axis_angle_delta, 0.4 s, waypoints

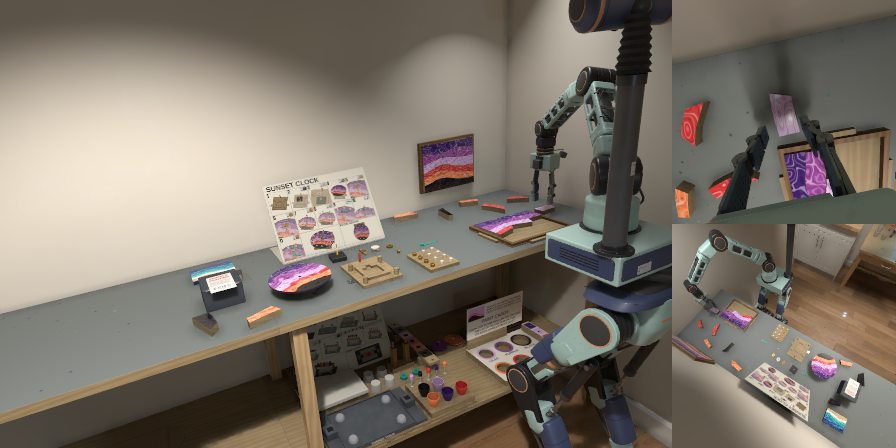R 530 -295 65, 0 1 -100, -100 -6 0, 57. Base. Camera -758 1131 648, 88 -35 -33, -40 -91 -11

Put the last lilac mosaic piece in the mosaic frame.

position: 0.0 0.0 0.0; rotation: 0.75 -0.51 0.41 0.2
base: 0.0 -1.6 0.0
